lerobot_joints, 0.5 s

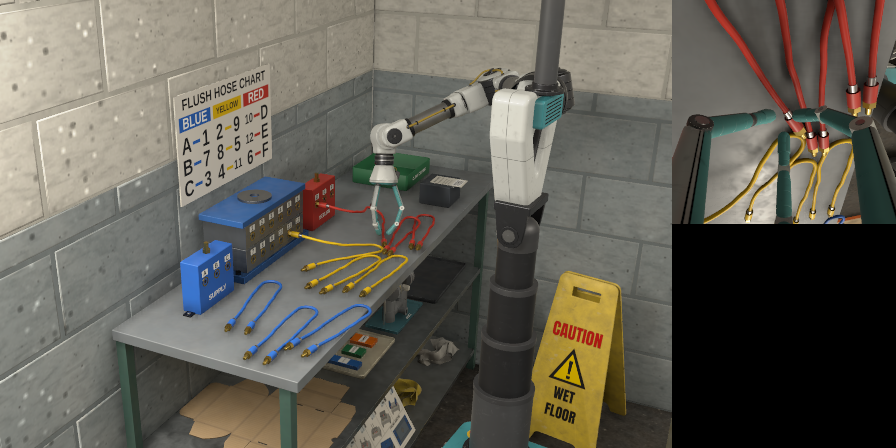R joints 76 51 -101 101 93 -64 -105, 510 -214 36, -14 25 -96, -85 46 25, 23, tips 0 -18 200, 15 9 200, -16 9 200. Torso joints 498. Base. Camera -649 1847 1027, 50 -78 -38, -84 -54 1
{"j1.pos": 75.7, "j2.pos": 51.2, "j3.pos": -101.4, "j4.pos": 100.5, "j5.pos": 93.2, "j6.pos": -64.0, "j7.pos": -104.8, "grip.pos": 13, "thumb_x.pos": 0.0, "thumb_y.pos": -17.8, "thumb_z.pos": 199.6, "index_x.pos": 15.4, "index_y.pos": 9.1, "index_z.pos": 200.0, "middle_x.pos": -15.8, "middle_y.pos": 9.0, "middle_z.pos": 199.8, "t1.pos": 498.1, "forward.pos": 0.0, "left.pos": 0.0, "turn_left.pos": 0.0}

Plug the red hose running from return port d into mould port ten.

{"j1.pos": 72.4, "j2.pos": 50.1, "j3.pos": -99.4, "j4.pos": 95.3, "j5.pos": 98.9, "j6.pos": -62.9, "j7.pos": -113.0, "grip.pos": 13, "thumb_x.pos": 0.0, "thumb_y.pos": -17.9, "thumb_z.pos": 199.5, "index_x.pos": 15.6, "index_y.pos": 9.2, "index_z.pos": 199.9, "middle_x.pos": -15.9, "middle_y.pos": 9.2, "middle_z.pos": 199.7, "t1.pos": 498.1, "forward.pos": 0.0, "left.pos": 0.0, "turn_left.pos": 0.0}
